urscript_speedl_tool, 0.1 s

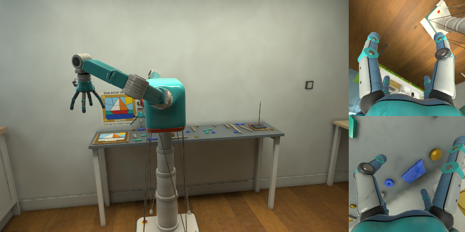R -326 674 2223, 1 100 1, -15 -1 99, 105, tips 0 -59 123, 96 0 108, 0 59 123, -94 0 111. L -419 253 1141, 0 100 0, -11 0 99, 126, tips 0 73 123, 73 0 123, 0 -73 123, -73 0 123. Base. Camera 738, -1 26 97, 100 2 0

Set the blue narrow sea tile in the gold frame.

speedl(in_tool([-0.002, -0.002, 0.130, 0.00, 0.00, 0.00]), a=5) # right
rq_move(43) # right
set_thumb([0.000, 0.000, 0.000]) # right
set_index([0.000, 0.000, 0.000]) # right
set_middle([0.000, 0.000, 0.000]) # right
set_ring([0.000, 0.000, 0.000]) # right
speedl(in_tool([0.000, 0.000, 0.000, 0.00, 0.00, 0.00]), a=5) # left
rq_move(0) # left
set_thumb([0.000, 0.000, 0.000]) # left
set_index([0.000, 0.000, 0.000]) # left
set_middle([0.000, 0.000, 0.000]) # left
set_ring([0.000, 0.000, 0.000]) # left
set_base([0.000, 0.000, 0.00])
